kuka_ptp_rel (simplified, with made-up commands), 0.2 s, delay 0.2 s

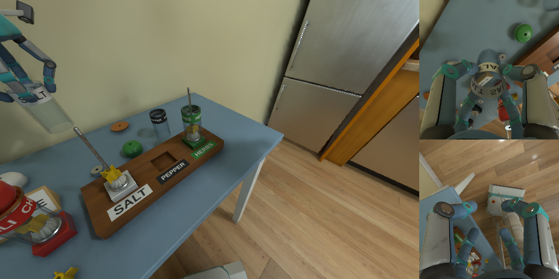R joints 77 110 -70 132 -71 84 76, 296 -414 1124, -1 0 -100, -80 59 1, 49, tips 0 -31 123, 32 0 123, 0 31 123, -32 0 123. L joints 88 60 -90 99 -82 74 -5, 475 250 1026, 0 0 -100, 50 -86 0, 42, tips 0 27 123, 27 0 123, 0 -28 123, -28 0 123. Torso joints 529. Base. Head -13 42. Camera 158 -18 1130, 73 -16 -67, -22 -98 0

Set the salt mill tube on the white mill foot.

R: PTP_REL {A1 0.14, A2 0.04, A3 0.11, A4 -0.05, A5 0.17, A6 0.19, A7 -0.03}
R: GRIP(49.8)
L: PTP_REL {A1 5.01, A2 -0.41, A3 0.34, A4 5.23, A5 3.32, A6 1.15, A7 6.27}
L: GRIP(27.0)
SET_torso({t1 -1.2})
